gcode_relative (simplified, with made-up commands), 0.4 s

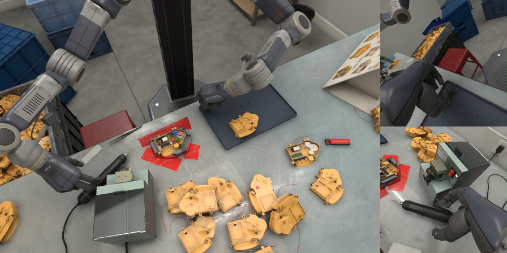R 562 -435 82, -23 20 -95, 85 51 -10, 60, tips 15 10 124, 23 84 125, 6 85 125, -10 40 66, -21 39 60. L 400 6 36, -7 -13 -99, 42 90 -14, 4, tips 18 -33 106, 18 -61 108, 7 -43 74, -10 -40 66, -22 -39 59. Base. Camera 883 -178 738, -50 11 -86, 28 96 -4

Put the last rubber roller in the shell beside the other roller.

T1 G91 G1 X0.0 Y0.0 Z0.0 A0.0 B0.0 C0.0 S60.5
T2 G91 G1 X-2.2 Y1.6 Z-9.0 A0.0 B0.0 C0.2 S4.3
